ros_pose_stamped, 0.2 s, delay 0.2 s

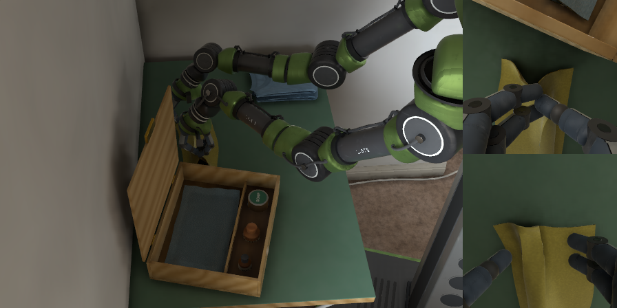R 729 -199 38, -1 1 -100, -89 -45 0, 57, tips 0 -38 145, 12 36 147, -12 37 147. L 655 -52 59, 0 -1 -100, 93 38 0, 0, tips 0 4 141, 12 -6 143, -12 0 147. Base. Camera 228 1028 1349, 19 -64 -75, -96 -27 -1
right_pose: {position: {x: 0.7288, y: -0.1986, z: 0.0384}, orientation: {x: -0.851, y: 0.525, z: 0.004, w: 0.001}}
right_gripper: {position: 0.0571}
right_thumb: {thumb_x: 0.0000, thumb_y: -0.0376, thumb_z: 0.1450}
right_index: {index_x: 0.0115, index_y: 0.0362, index_z: 0.1469}
right_middle: {middle_x: -0.0115, middle_y: 0.0370, middle_z: 0.1467}
left_pose: {position: {x: 0.6545, y: -0.0523, z: 0.0587}, orientation: {x: 0.557, y: 0.830, z: -0.002, w: 0.002}}
left_gripper: {position: 0.0000}
left_thumb: {thumb_x: 0.0000, thumb_y: 0.0037, thumb_z: 0.1414}
left_index: {index_x: 0.0115, index_y: -0.0059, index_z: 0.1427}
left_middle: {middle_x: -0.0115, middle_y: 0.0003, middle_z: 0.1469}
base: {forward: 0.0000, left: 0.0000, turn_left: 0.000}

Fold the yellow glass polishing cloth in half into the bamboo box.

right_pose: {position: {x: 0.7286, y: -0.1988, z: 0.0149}, orientation: {x: -0.846, y: 0.532, z: 0.004, w: 0.000}}
right_gripper: {position: 0.0574}
right_thumb: {thumb_x: 0.0000, thumb_y: -0.0377, thumb_z: 0.1450}
right_index: {index_x: 0.0115, index_y: 0.0366, index_z: 0.1470}
right_middle: {middle_x: -0.0115, middle_y: 0.0374, middle_z: 0.1468}
left_pose: {position: {x: 0.6562, y: -0.0544, z: 0.0552}, orientation: {x: 0.557, y: 0.830, z: -0.002, w: 0.002}}
left_thumb: {thumb_x: 0.0000, thumb_y: -0.0035, thumb_z: 0.1378}
left_index: {index_x: 0.0115, index_y: -0.0043, index_z: 0.1419}
left_middle: {middle_x: -0.0115, middle_y: 0.0128, middle_z: 0.1403}
